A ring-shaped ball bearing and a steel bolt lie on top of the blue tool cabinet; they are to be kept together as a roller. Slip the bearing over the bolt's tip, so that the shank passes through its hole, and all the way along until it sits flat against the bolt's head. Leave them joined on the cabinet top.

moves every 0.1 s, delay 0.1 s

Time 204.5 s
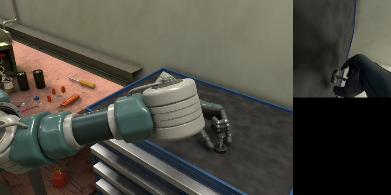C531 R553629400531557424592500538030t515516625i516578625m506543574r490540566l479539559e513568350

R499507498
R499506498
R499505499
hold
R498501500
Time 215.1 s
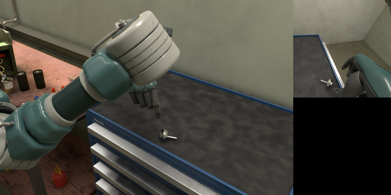C531 R508603409530595502505500400037t515511624i515583625m506544575r490540566l479539559e498541356

hold
hold
hold
hold
hold
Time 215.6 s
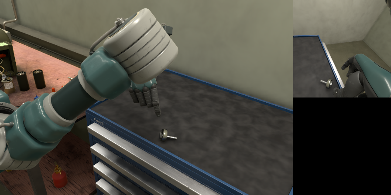C531 R507603409530595502505500400037t515511624i515583625m506544575r490540566l479539559e498541356

hold
hold
hold
hold
hold
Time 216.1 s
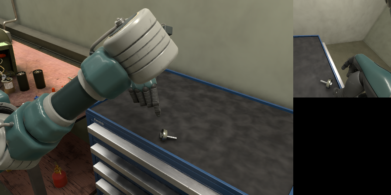C531 R507603409530595502505500400037t515511624i515583625m506544575r490540566l479539559e498541356

done
